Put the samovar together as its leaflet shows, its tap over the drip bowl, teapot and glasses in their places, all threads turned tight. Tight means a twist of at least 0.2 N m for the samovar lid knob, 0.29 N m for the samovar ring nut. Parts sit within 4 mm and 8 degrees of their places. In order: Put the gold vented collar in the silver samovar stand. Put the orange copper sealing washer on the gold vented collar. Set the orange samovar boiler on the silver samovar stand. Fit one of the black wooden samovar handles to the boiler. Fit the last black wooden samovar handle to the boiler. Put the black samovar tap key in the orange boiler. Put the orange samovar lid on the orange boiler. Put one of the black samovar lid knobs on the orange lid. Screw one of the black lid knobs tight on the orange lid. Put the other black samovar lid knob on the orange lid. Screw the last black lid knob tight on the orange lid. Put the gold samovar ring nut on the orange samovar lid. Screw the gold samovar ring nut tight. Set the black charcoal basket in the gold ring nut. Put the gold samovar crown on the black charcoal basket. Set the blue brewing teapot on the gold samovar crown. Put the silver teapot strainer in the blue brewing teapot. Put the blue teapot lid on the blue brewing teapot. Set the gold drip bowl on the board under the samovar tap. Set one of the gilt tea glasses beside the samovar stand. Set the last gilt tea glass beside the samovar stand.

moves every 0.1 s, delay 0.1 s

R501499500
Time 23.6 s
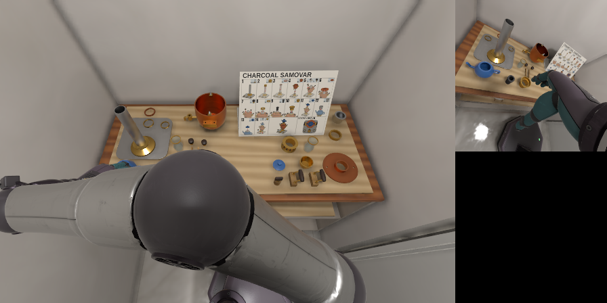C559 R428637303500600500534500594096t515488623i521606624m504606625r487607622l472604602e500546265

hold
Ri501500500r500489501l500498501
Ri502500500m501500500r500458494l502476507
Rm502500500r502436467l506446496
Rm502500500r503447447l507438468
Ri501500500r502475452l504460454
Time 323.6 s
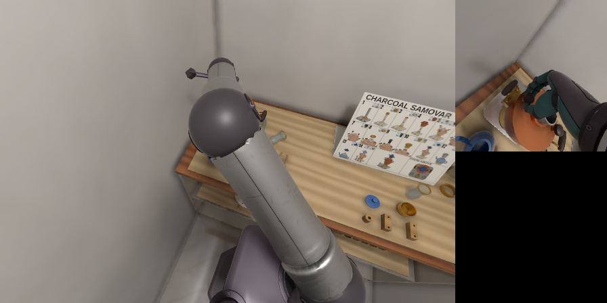C559 R500650404499600499520501598019t515529624i524563625m506563625r490540560l479539554e506558297

R500498498501552499500r500501497l500501498
R499498497501536499500
R500498498501519499500
Rt502518495i498491498m499490496r499501499l500501499
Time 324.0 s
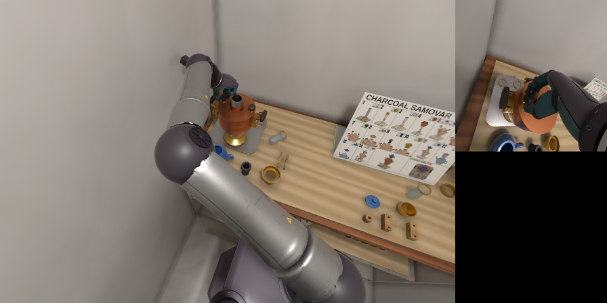C559 R500650403500600500567500574019t515529624i524563625m507563625r491541557l479540552e489575294

R501498498t502515496i498493498m499491497
Rr499501499
Rt502514496m500492497
Rt501507498i500496499m500496498
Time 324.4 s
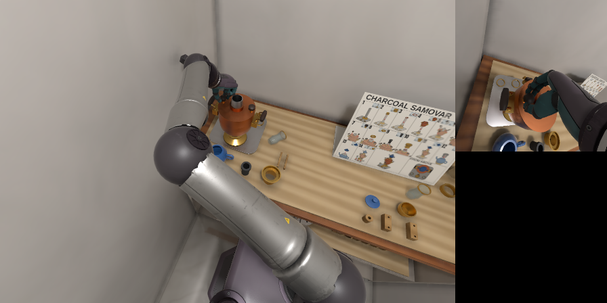C559 R500650403500600500569500572019t515529624i524563625m506563626r490542556l479541551e488577295

R501498499500499500500t500499500i501500500m500500499
R501498499500488500500t500498500i500502500m500502500e502494497
R501498499500472500500t500496500i500504500m500504500
R501499499500457500500i499504500m500504500
R502499498500449500500i500503500
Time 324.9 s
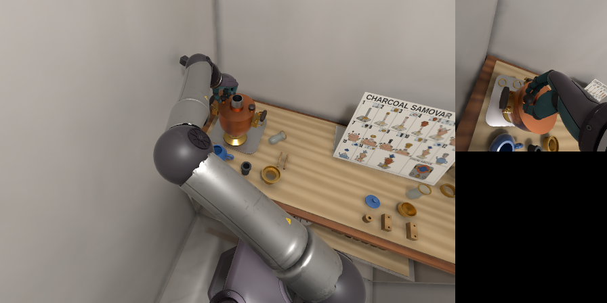C559 R500650403500600500560500580024t515526624i524565626m506566626r490542556l479541551e490574294

R502500498500446500500i500502500m500502500r500500502l501498502
R500499498500446500500i500501500r500499506l500498505
R499498499501446501500t500501500r500500505l500500504
R499497499501447501500r500499503l500500503
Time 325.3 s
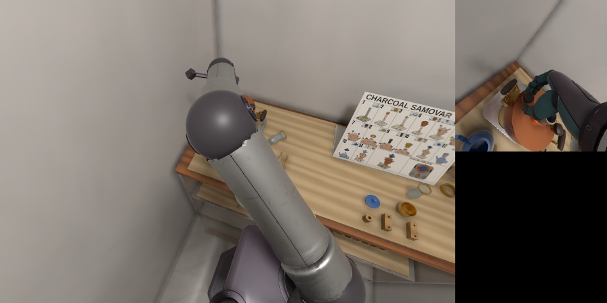C559 R501650403501600498505502600029t515524624i524569626m506569626r490541558l479539553e508557298

R500494500502454501500r500500502l500500502
R500493500502470502500r500500502
R499494500r500500502l500500502
Rr500500502l501500502
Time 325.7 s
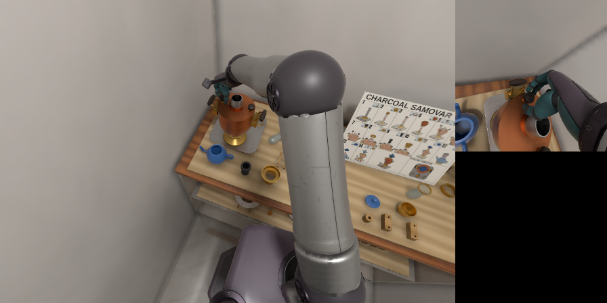C559 R500650403501600500453501588029t515525624i524569626m506569626r490541563l478539557e534551307

Rr500500502
Rr500500502
Rt500504501i500494500m500494500r500499502l500500501
hold
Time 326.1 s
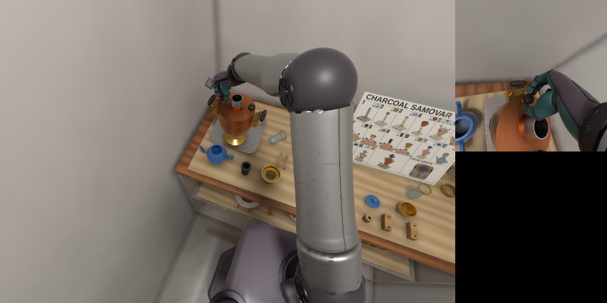C559 R500649404500600500450500587029t515525624i524569626m506569626r490541565l479539559e537551309

R501499499500501500500t500504500i500494499m500494499
Rt500500499i500496499m500494499
Rt500509498i499496499m500496499r500500499
R501499498500501500500t501517495i498492498m500493497r500500497l501500498
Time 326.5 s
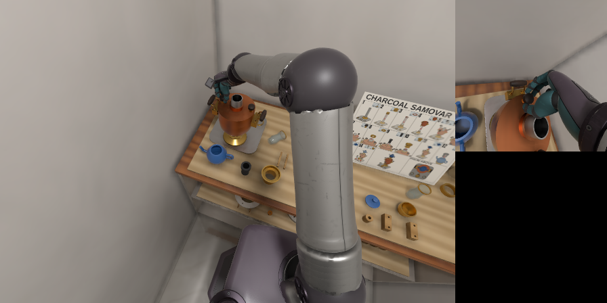C559 R500649404500600500450500587022t515527625i524564625m506564626r490540566l478539559e537551309

R501499498500503500500t502525492i498489496m500491495
R501500498500516500500m500490495r500500497l501501497
R501501498500532500500r500500497
R500500498500545499500t503522493i498489497l501500498
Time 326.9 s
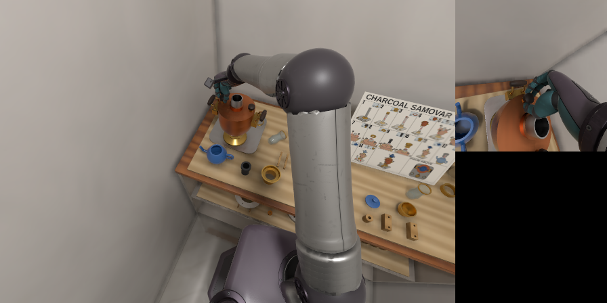C559 R500650404500600500455500589019t515529624i524563625m507563625r490540563l479539557e535551308

R501500498500552499500r500500497l500500498
R501499498500556499500
R501499498501561499500m499489496r500501497l500500498
R500498498501566499500
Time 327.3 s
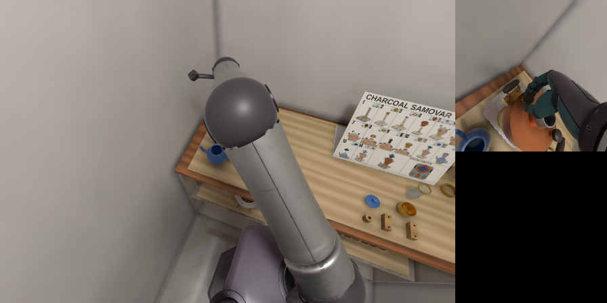C559 R500650404499600499509501600019t515529624i525563625m507563625r490540560l479540555e507557298

R499498498502556498500r500501497l500501498
R499499498501535498500
Re489521502
R501499498500505499500r500501499l500501498
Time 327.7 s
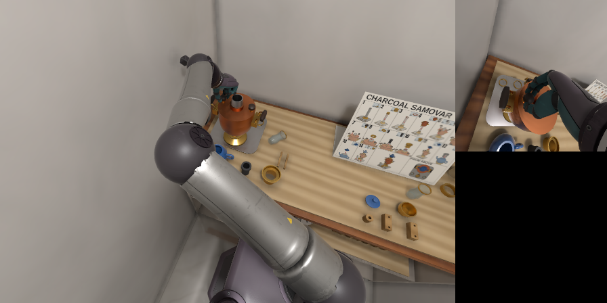C559 R500650403500600500566500575019t515529624i524563626m506563625r490541557l478541553e489576294

hold
hold
Rr499501499
Rt502515496i498492498m500492497
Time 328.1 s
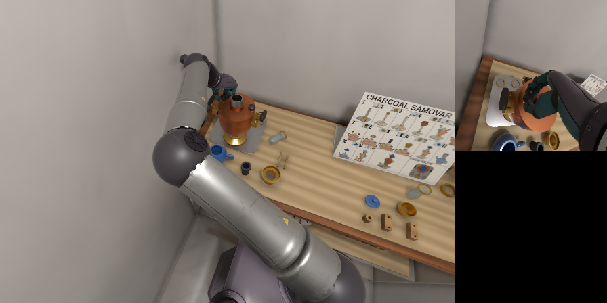C559 R500650403501600500569499572019t515529624i524563626m506563625r490542556l478542551e488578294

Rt501504499i499498499m500498499r500501500
R501498498500494501500t500499500i500501500m500501500r501499501
R501499498500473501500t500497500i500503500m500503500
R501499498499452501500t500496500i500504500m500504500
R501500498500441500500
R501499499500440500500
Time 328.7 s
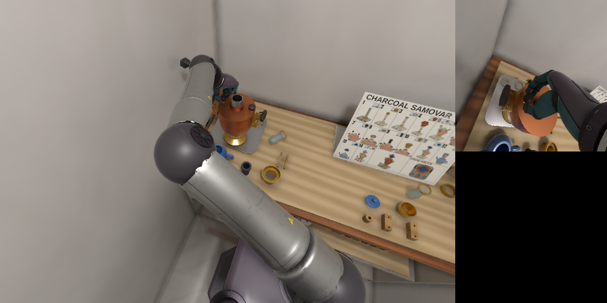C559 R500650403500600499550501587025t515526624i524566626m506566626r491541557l478542551e492571294

R500499499501442500500i500502500m500501500r500499502l500500502
R500497499501445501500i500501500r499499504l500499503
R499495499502446501500l501497504
R500493500502459501500t500501500r499501505l501498505
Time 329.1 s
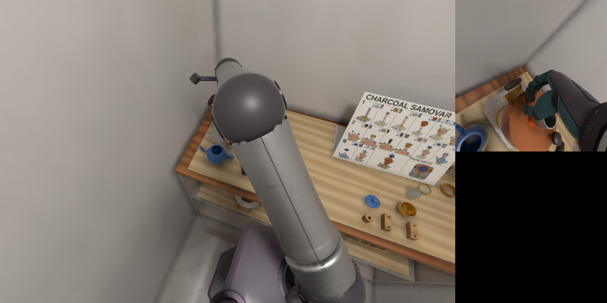C559 R500651403501600498485502599029t515524624i524569626m506568626r491540559l478541552e518553302

R500493501502475502500r500501504l500500503
Ri499500500r500500504l500500503
Rr500500502
Rr500500502l501499503
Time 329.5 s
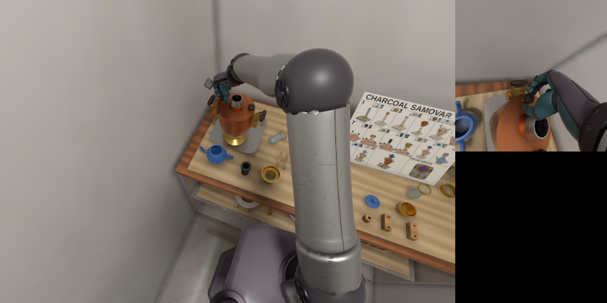C559 R500650403501600500450500587029t515525624i524569626m506569626r490541564l478540557e536551308

Rr500500501
hold
Rt500502500i500497500m500497500
Rt500505500i500494500m500494500
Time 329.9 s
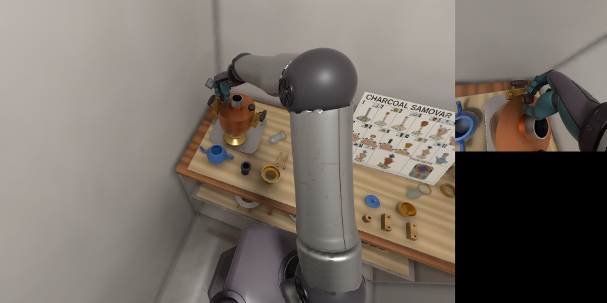C559 R500650404500600500450500587029t515525624i523569626m506569626r490541566l479539560e537551309

R501499498500501500500
Rt500505500i500494500m500494500
Rt500502499i500498499m500498499
Rt501510497i499494498m499494497r500500499l500501499
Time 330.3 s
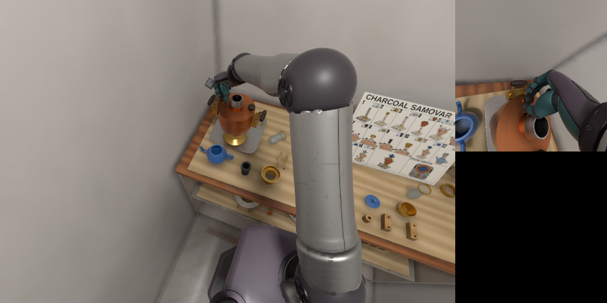C559 R500650403500600500451500587022t515528625i524564626m507564627r490541566l479539560e537551308

R501499498500501500500t502518494i499491496m499491495r500500497l501500497
R501500498500513500500t502522493i498489497m499489495
R501500498500530500500r500500497l501500497
R500500498500544499500r500500497l501500497
R500500498500551499500m500489496
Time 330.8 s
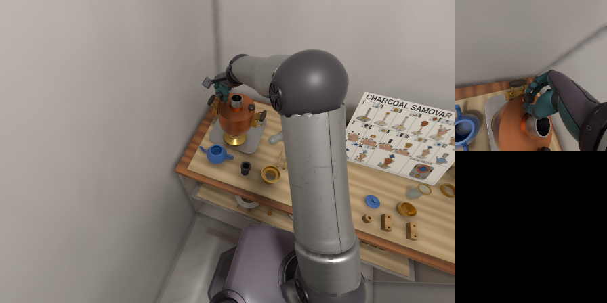C559 R500650403500600499462500593019t515530624i524564625m506564625r490541563l479539557e531551306

R501499498501555499500t502519494i499489496r500500497l500500498e401542467
R501498498501559499500r500501497l500500498
R501498498501565499500
R500498498501559498500r500501497l500501498
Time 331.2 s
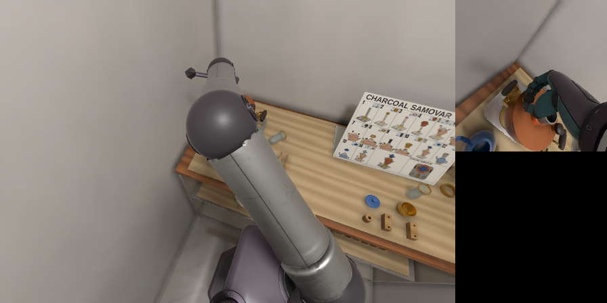C559 R500650403499600499522501597019t515530624i524563625m506564625r490541559l479539554e501561296

R499498498502540498500
hold
Rr499501499l500501499
hold
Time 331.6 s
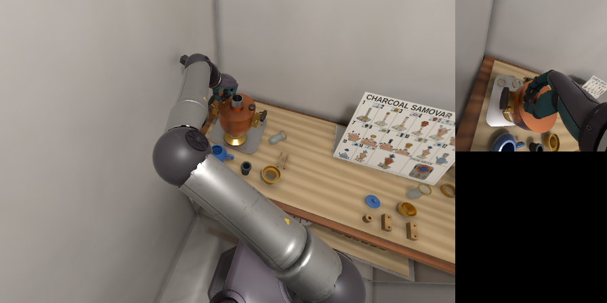C559 R500650403500600501568500573019t515529624i524563625m506564625r490541557l479540552e488577294

hold
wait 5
R501497498t501511497i499494499m500494498
R501497498500496500500t500501500i500499500m500499500
R501497498499476500500t500498500i500502500m500502500
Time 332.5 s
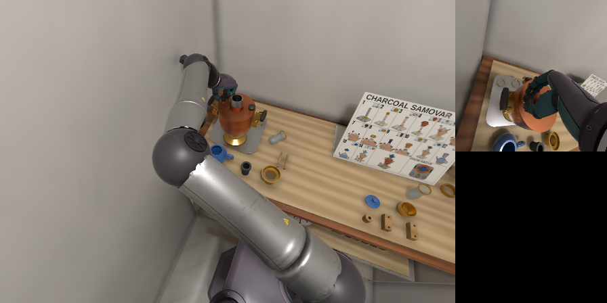C559 R500650403500600501569499572019t515529624i524563625m506564626r490542556l478541551e488578294

R501498499499454500500t500496500i500504500m500504500
R502499498499442501500
R502500498500440501500i500502500
R500500498501442501500m500502500r500499502l500500502
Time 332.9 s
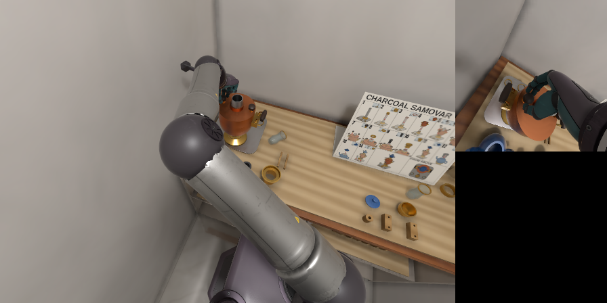C559 R500650403500600499535501594026t515526624i525567626m506567626r490542556l478541551e496566294

R499498499502444501500i499501500r500498506l500499503
R499496499502446501500
R500494500502457501500
R500493500502474501500r500500502l500500502
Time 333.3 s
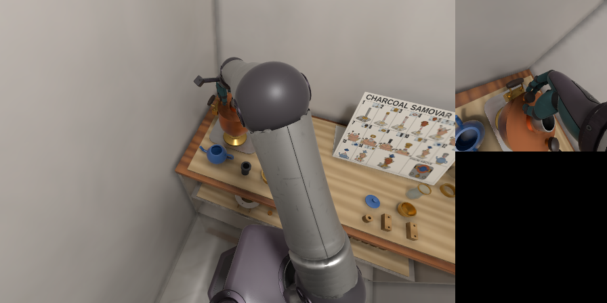C559 R500651403501600499471502596029t515525624i524568626m506569626r490540561l478540554e525552304

Rr500500502
hold
Rr500500502l501500502
Rr500500502
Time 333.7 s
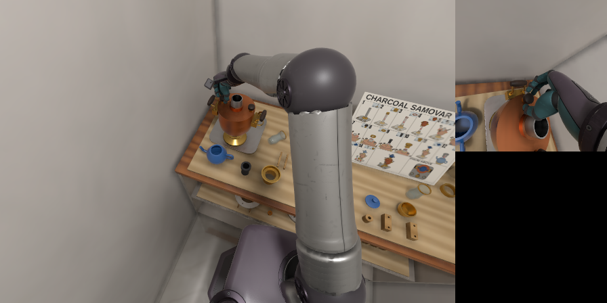C559 R500649403501600501450500587029t515525624i524568626m506569626r490540564l478540556e537551308

hold
Rl500500502
R501500499r500500501
hold
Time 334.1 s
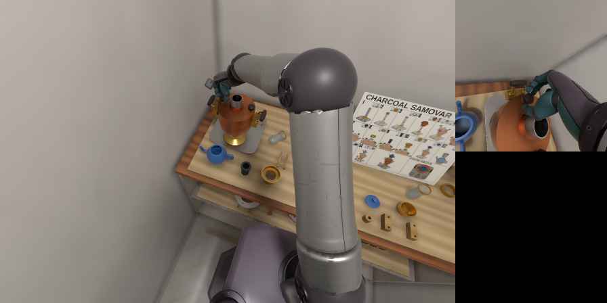C559 R500649403501600500450500587029t515525624i524568626m506569626r490540565l478540558e537551308

R501500499
Rl501499501
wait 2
Rt500504500i500495500m500494499
hold
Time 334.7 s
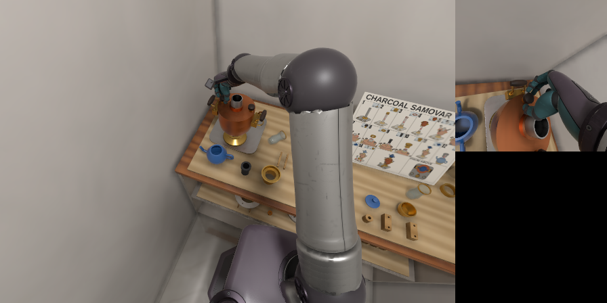C559 R500650403501600500450500587029t515525624i524568626m506569626r490540566l479539560e537551308

R501499499500501500500t500504500i500494499m500494499
Rt500499500i500499500m500495500
Rt501507499i499496499m500497499r500500499l500500499
R501499498500504500500t501515496i499492498m500494497r500500497l500500498
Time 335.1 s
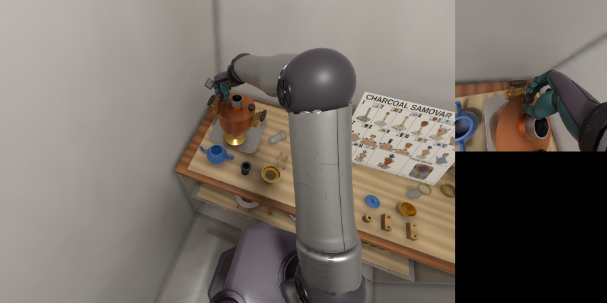C559 R500650403501600500451500587023t515526624i524565626m506564626r490540566l479539560e537551308

R501500498500518500500t502519494i499490497m499493496l501500497
R501501498500534500500t501514496i499492498m499494498r500500497e435505477
R500501498500546500500t501515496i498491498m499492498r500500497l501501497
R500500498500552500500t502516495i498489497m500492497r500500497
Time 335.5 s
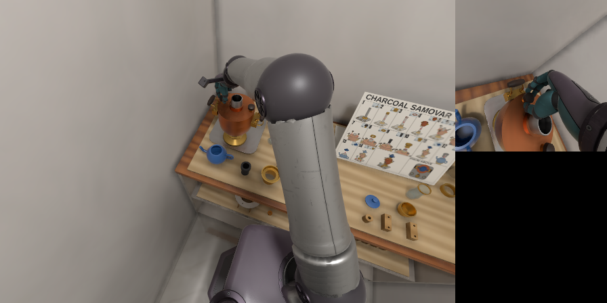C559 R500650403500600499472501596019t515529624i524564626m506563625r490540563l479539557e528551305

R501499499501555499500t503519494i498488496m500491496r500500497l500500498
R501498499501561499500t503520494m500490496r500500497l500500498
R500498498501566499500l500500498
R500498498502554498500m500491497r500501497l500501498
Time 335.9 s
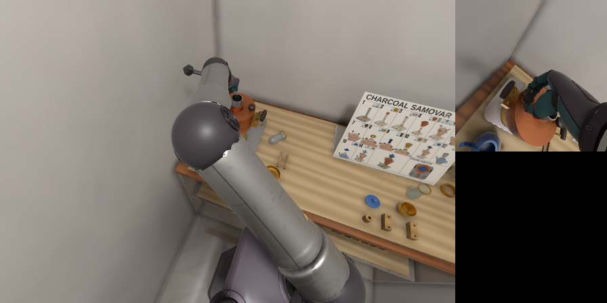C559 R500650404499600499536501593019t515529624i525563625m506563625r490540560l479540554e499563295

R499499498501533498500t503521493l500501498
hold
hold
Rr500501499l500501499
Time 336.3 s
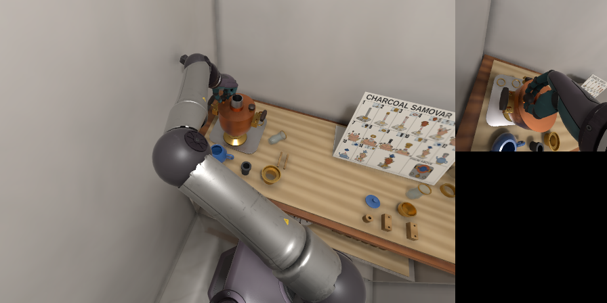C559 R500650403500600500569500573019t514529624i525563625m506563625r490541557l478541552e488577294

hold
R501498498t502514497i498492498m500494498
Rt501503499i500498499m500498499r500499500l500499500
R501498499500493500500t500498500i500502500m500501500r500499501l500499501
R501499499500472500500t500496500i500503500m500504500
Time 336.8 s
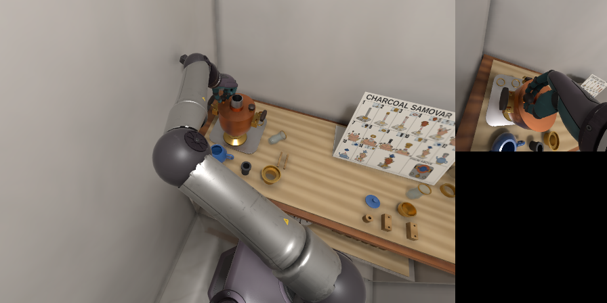C559 R500650403500600500569500573020t514528624i525564626m506564625r490541557l478541551e488578294

R501499499500451500500i500504500m500504500
R502499498500441501500t500498500i500503500
R502499498500440501500m500502500r500500502l501500502
R500499499501443501500i499501500l501499504
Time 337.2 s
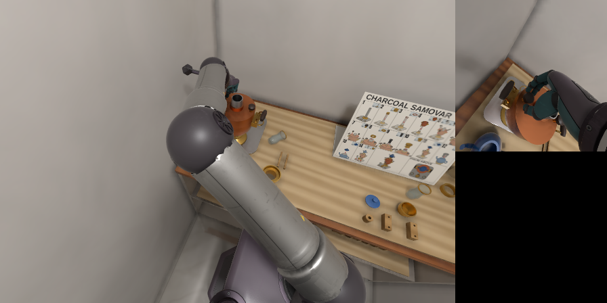C559 R501650403500600498524502597027t514525624i525568625m506568625r490540557l478541552e497565295

R499497499502445501500m500501500r500501505l501499503
R499495499502447501500t501500500r500500504l501498503e593482533
R499493500502460501500l501499503
R500494500502477501500r500500502
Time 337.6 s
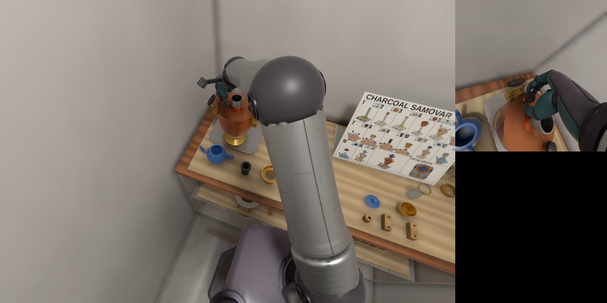C559 R500651403501600499462502593029t515525624i524569625m506569625r490540562l479539556e526552305

Rr500500502l500500502
R500498498500497501500r500500502
Rr500500502l500500501
Rl500500501
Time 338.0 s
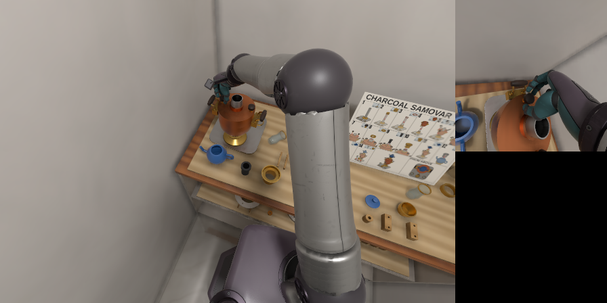C559 R500650403501600500450500587029t515525624i524569625m506569625r490540565l479539558e536551308

hold
Rt500504500i500495500m500495500
hold
R501499499500501500500t500504500i500495500m500495500
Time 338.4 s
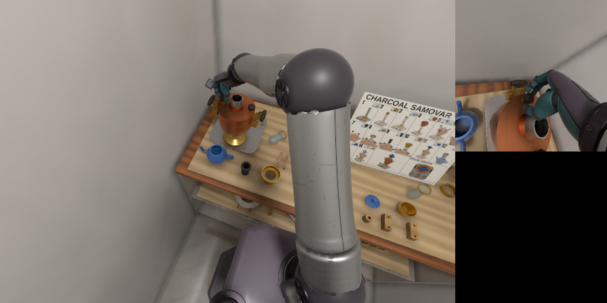C559 R500650403500600500450500587025t515527624i524567626m506567626r490540566l479539559e536551308

Rt500499500i500499500m500499500
Rt500506499i499496499m500496499
R501499499500501500500t501515496i499493498m500493497r500500497l500501498
R501500498500507500500t502522493i498489496m500490495l501500497
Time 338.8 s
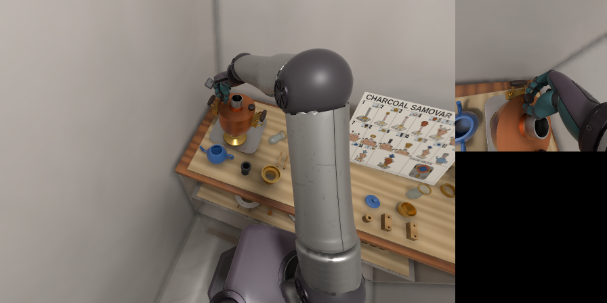C559 R500650403500600500451500587022t515528624i524565626m506565626r490540566l479539559e536551308

R501501498500523500500l501501497
R501501498500538500500i498489497m500489496r500500497l501501497
R501500498500549499500
R501500498501554499500r500500497l500500498
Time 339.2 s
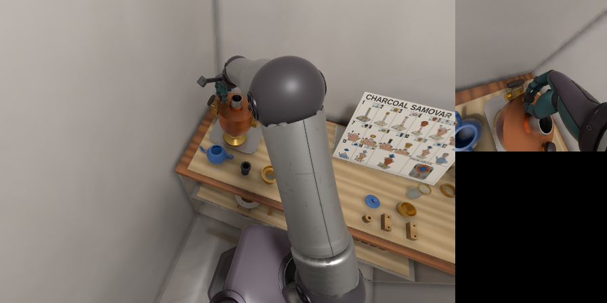C559 R500650403500600499476501597019t515530624i524564625m507564625r491540562l479540555e526551304

R501499499501557499500m499489496r499500497l500500498
R501499499501563499500
R500498498501564499500r500501497l500501498
R500499498502549498500
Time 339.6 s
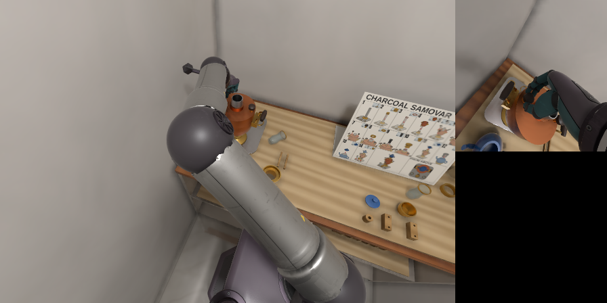C559 R500650404499600499542502591019t515529624i524564625m506563625r490540559l479540553e497565295

R500499497
Rr499501499l500501499
hold
hold
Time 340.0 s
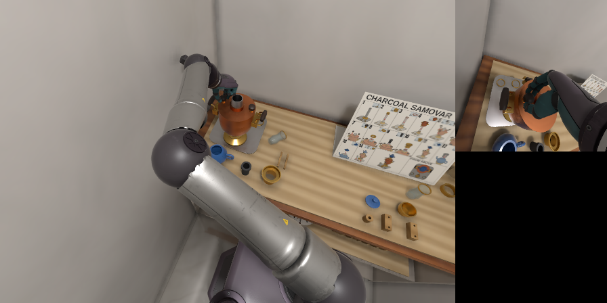C559 R500650403500600501569499573019t515530624i524564626m506563625r490542557l478541552e488578294

Rr500501499
Rt501510497i499494498m500495498
Rt500499500i500499500m500499500r500499500
R501498499499487500500t500498500i500502500m500502500r500499500
R501499499499465500500t500496500i500504500m500504500
R501499499499447501500i500504500
